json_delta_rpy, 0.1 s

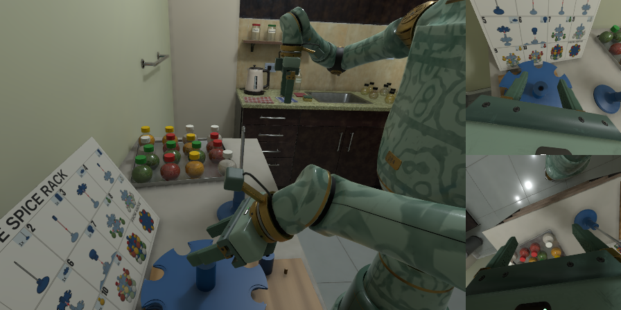R 353 -329 322, 0 0 -100, 0 100 0, 110. L 529 219 183, 73 -22 -64, -29 -96 -1, 60. Base. Camera 476 561 510, 4 -90 -42, -100 -7 4

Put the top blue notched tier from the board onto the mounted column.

{"left": {"position": {"x": -0.6, "y": -0.2, "z": -6.5}}}
